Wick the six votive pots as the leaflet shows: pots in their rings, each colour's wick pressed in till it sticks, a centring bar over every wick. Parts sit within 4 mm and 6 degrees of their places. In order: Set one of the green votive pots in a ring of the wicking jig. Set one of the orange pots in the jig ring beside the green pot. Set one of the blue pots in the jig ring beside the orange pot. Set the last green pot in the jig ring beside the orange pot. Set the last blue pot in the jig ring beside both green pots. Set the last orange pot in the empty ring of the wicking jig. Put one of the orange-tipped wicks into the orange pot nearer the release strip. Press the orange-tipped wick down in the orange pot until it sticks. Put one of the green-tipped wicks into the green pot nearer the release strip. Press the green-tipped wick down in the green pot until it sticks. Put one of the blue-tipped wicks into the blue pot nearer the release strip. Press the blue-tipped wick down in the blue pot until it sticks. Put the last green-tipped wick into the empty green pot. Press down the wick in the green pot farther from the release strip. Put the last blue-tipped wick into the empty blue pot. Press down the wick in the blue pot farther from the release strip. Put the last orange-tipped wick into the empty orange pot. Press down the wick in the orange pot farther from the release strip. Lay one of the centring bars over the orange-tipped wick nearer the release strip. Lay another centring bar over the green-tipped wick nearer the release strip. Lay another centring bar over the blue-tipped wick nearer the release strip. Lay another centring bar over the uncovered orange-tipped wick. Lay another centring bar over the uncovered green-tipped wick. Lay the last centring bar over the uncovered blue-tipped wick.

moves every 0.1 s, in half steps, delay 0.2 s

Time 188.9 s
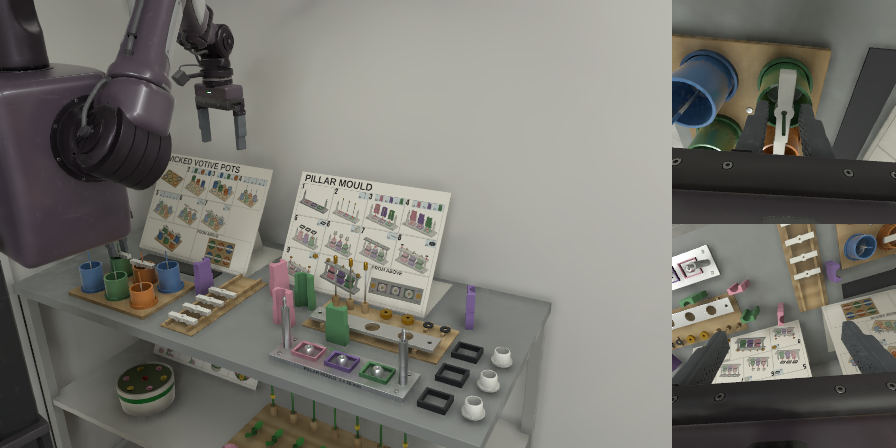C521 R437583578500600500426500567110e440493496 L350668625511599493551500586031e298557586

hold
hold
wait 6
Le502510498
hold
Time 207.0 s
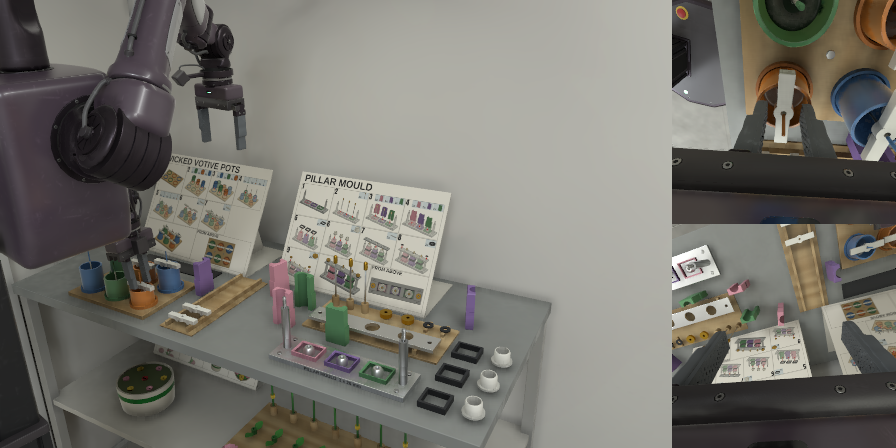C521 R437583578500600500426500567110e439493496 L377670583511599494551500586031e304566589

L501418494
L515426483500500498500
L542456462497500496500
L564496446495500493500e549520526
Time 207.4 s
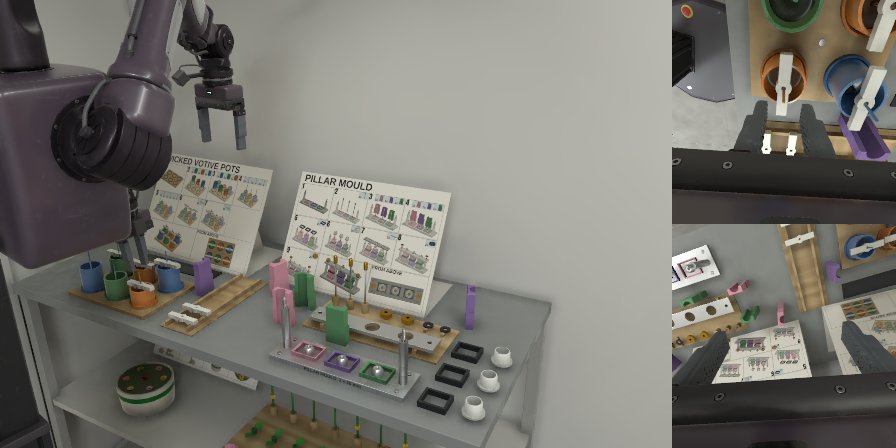C521 R436583578500600500426500567110e439493496 L378656582511599494550499586031e301562588

L571532443495500493500
L571550443495500493500
L567552442495500493500
L558546447497500492500
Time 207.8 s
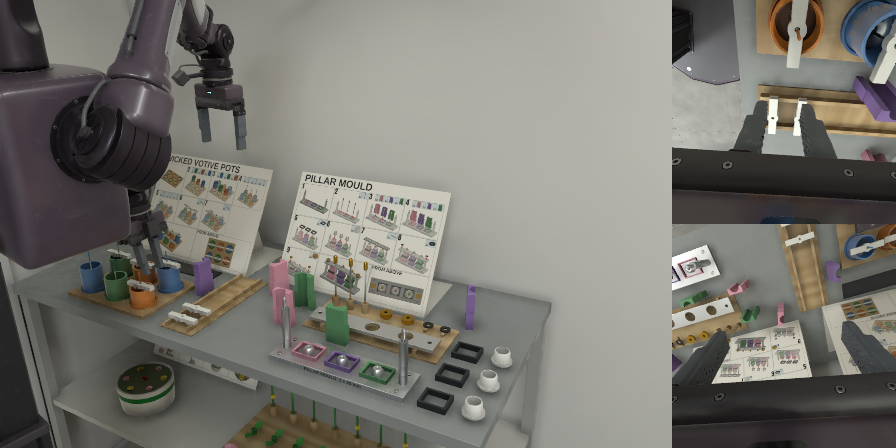C521 R437583578500600500426500567110e439493496 L391658572516598491551500586031e310565592

L549538455497500492500
L539530465497500494500
L528522475499500496500
L518512485
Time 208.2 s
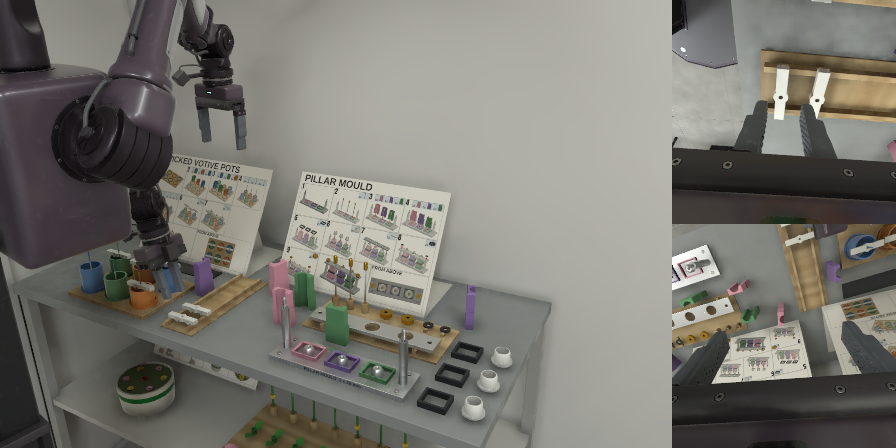C521 R436583578500600500426500567110e439493496 L404668562521597487551500586031e322575595

L507504493500500498500
hold
hold
hold
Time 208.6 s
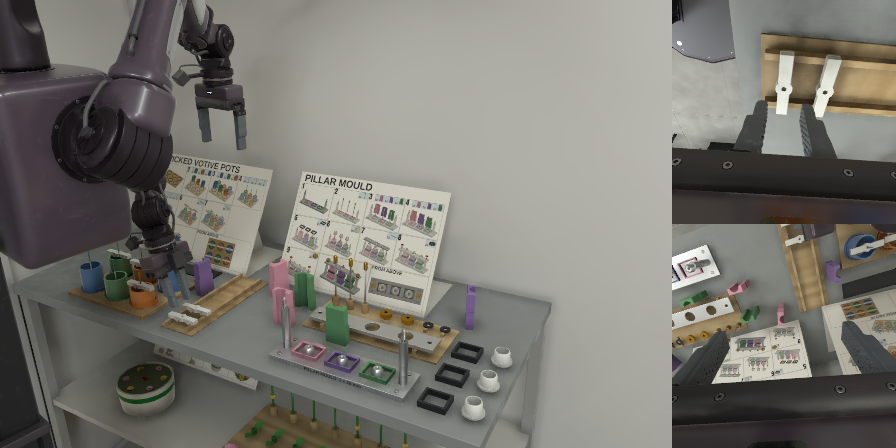C521 R437583578500600500426500567110e439493496 L407671559522597487550500586031e326579595

L499514496
L499528496e510504500
L499534496e510508498
L502534498
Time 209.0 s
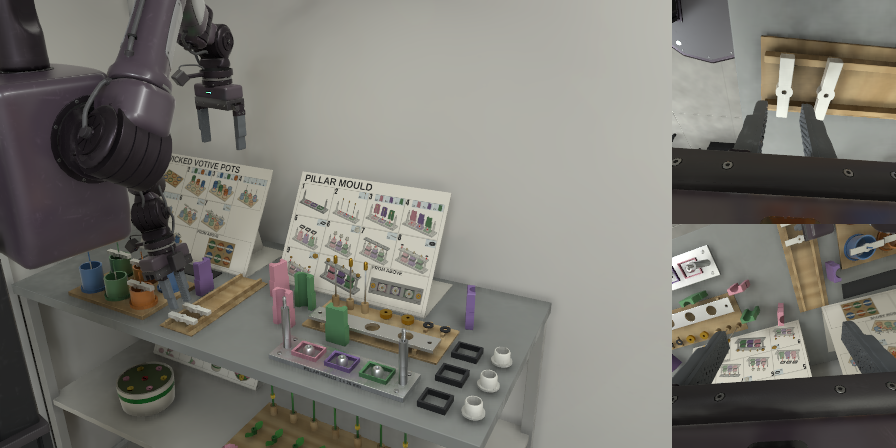C521 R436583578500600500426500567110e439493496 L407673559522597487551500586031e326579594

L499528496
L500518498
L500510498
hold
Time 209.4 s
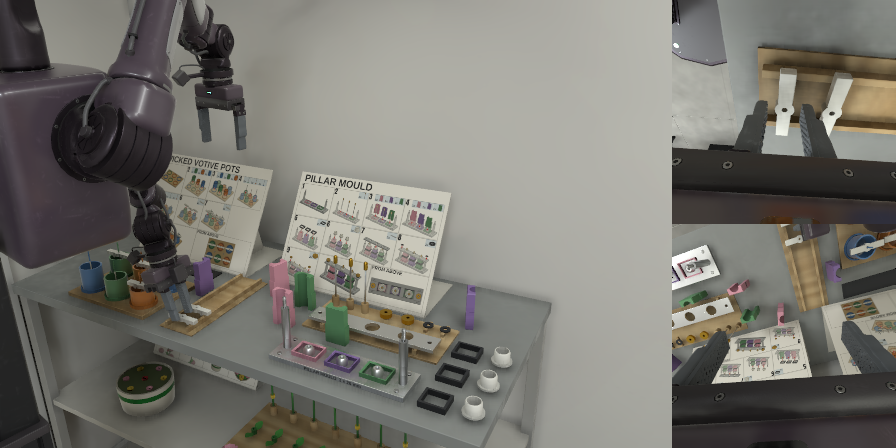C521 R437583578500600500426500567110e439493496 L407680559523597487551500586031e327582594

hold
hold
L500498498500500500481
hold
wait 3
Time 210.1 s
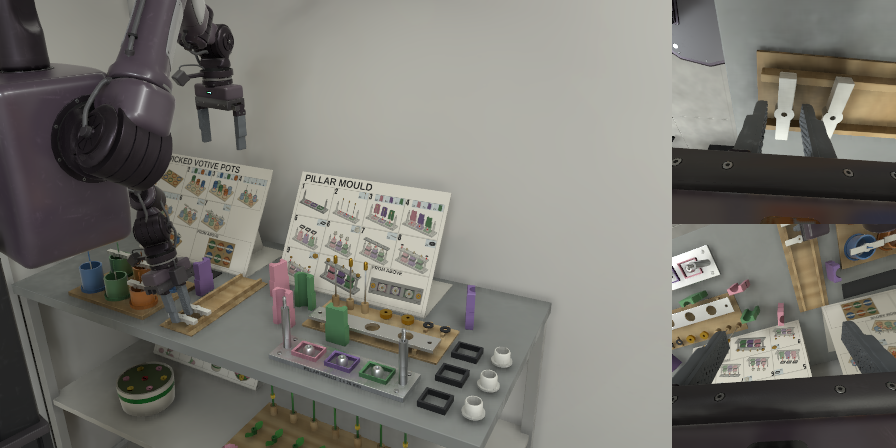C521 R437583578500600500426500567110e439493496 L407681559523596487550500586030e327582593

hold
L499488496500500500493
L499468496500500500504
L498446500
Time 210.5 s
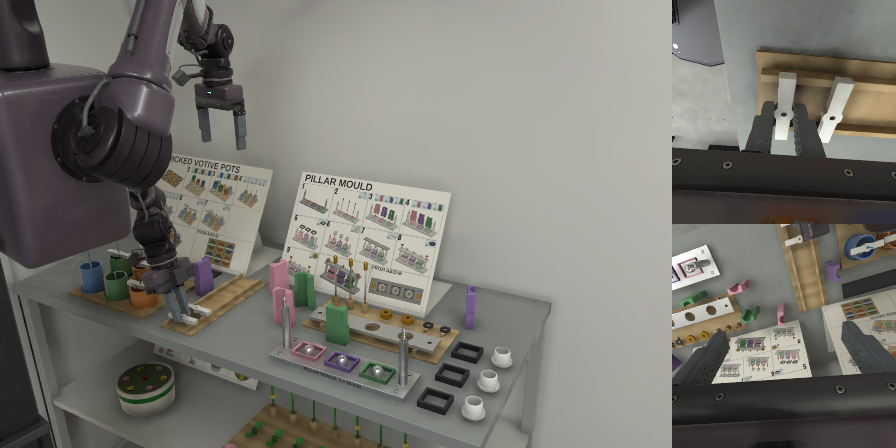C521 R437583578500600500426500567110e439493496 L407680559523597487550500586018e327582593

L494426503
L481420509
L464424525
L444440538
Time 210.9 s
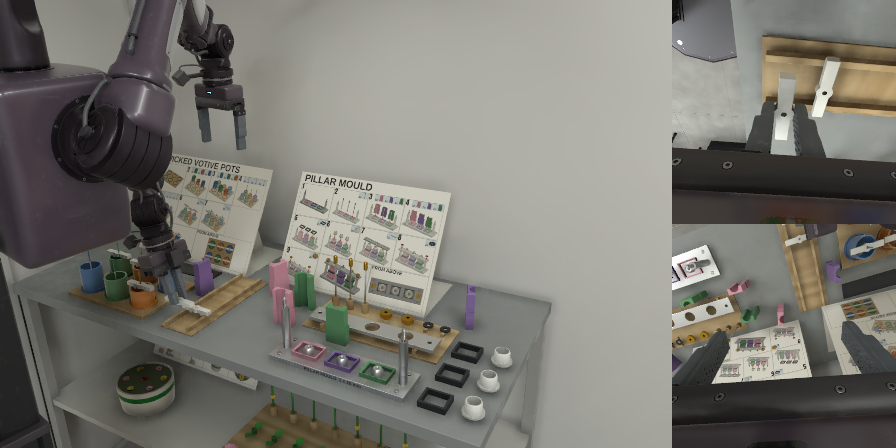C521 R437583578500600500426500567110e439493496 L406667560523596487550500586018e325578595

L429462547
L424480552
L422492554
L422496554
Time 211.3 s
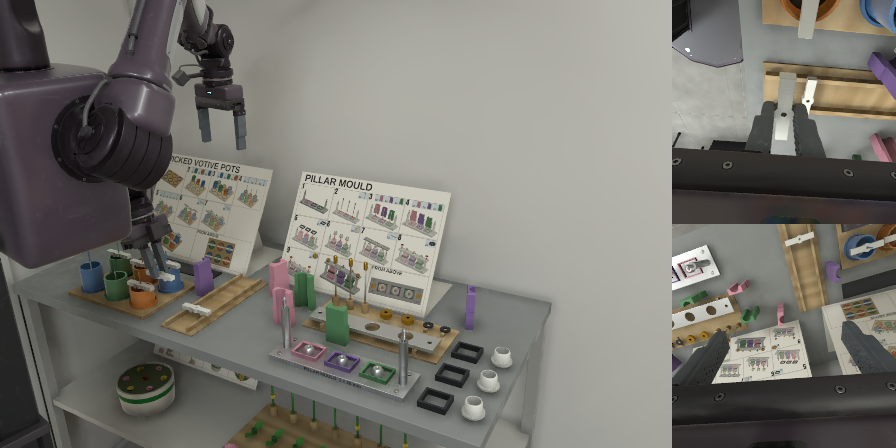C521 R436583578500600500426500567110e439493496 L392656569523596487550500586018e310567592

L420498554
L424496554
L428496551
L435498544
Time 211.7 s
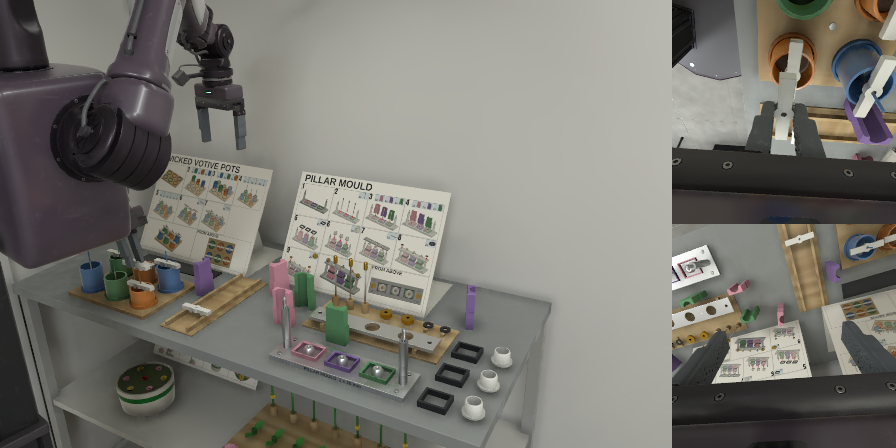C521 R436583578500600500426500567110e439493496 L377655580523596487551500586018e294557583

L444498538
L458498530
L469498520
L482498511
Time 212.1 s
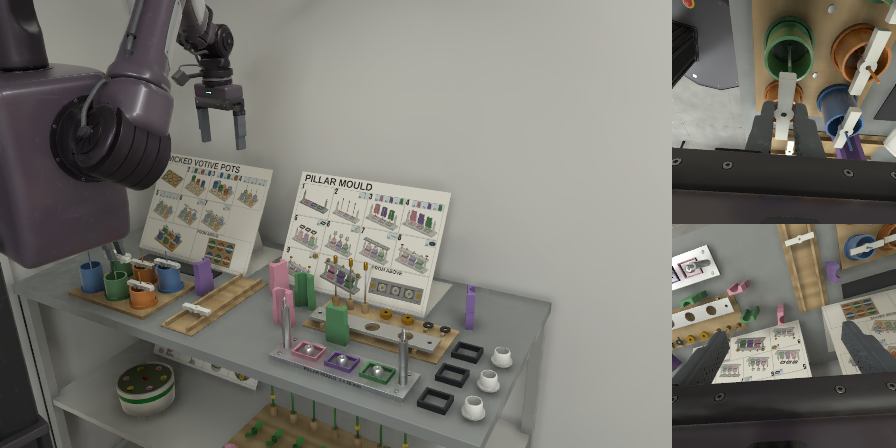C521 R436583578500600500426500567110e440493496 L361655592523596487551500586018e286551575

L492498501
hold
hold
L502498498
